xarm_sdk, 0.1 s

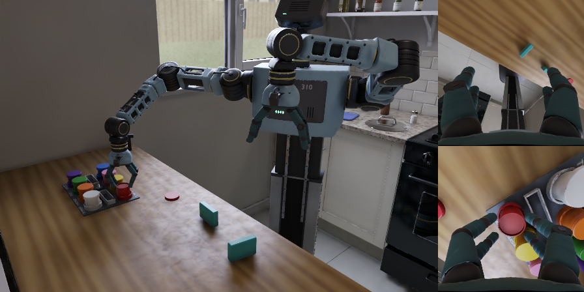R 318 -597 68, 2 0 -100, 48 -88 1, 44, tips 19 -30 131, 19 30 131, -19 31 131, -19 -30 131. L 485 18 378, 0 0 -100, 0 -100 0, 112, tips 19 66 131, 19 -66 131, -19 -66 131, -19 66 131. Base. Camera 1255 165 648, -87 -34 -35, -36 93 0
right.set_servo_cartesian([317.7, -597.4, 67.6, 179.5, -1.0, 28.7])
right.set_gripper_position(333)
right.move_thumb(19.3, -29.7, 130.9)
right.move_index(18.6, 30.3, 131.0)
right.move_middle(-18.6, 31.4, 131.2)
right.move_ring(-18.6, -30.1, 130.8)
left.set_servo_cartesian([485.4, 18.3, 377.8, -179.9, 0.1, 0.0])
left.set_gripper_position(850)
left.move_thumb(18.6, 66.1, 131.0)
left.move_index(18.6, -66.1, 131.0)
left.move_middle(-18.6, -66.1, 131.0)
left.move_ring(-18.6, 66.1, 131.0)
base.move(0.0, 0.0, 0.0)

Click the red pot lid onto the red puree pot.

right.set_servo_cartesian([304.5, -563.7, 87.6, 179.5, -1.0, 31.2])
right.set_gripper_position(526)
right.move_thumb(18.3, -42.7, 130.9)
right.move_index(18.6, 42.8, 130.9)
right.move_middle(-18.6, 42.4, 131.2)
right.move_ring(-18.6, -42.1, 130.8)
left.set_servo_cartesian([485.3, 18.5, 377.8, -179.9, 0.1, 0.0])
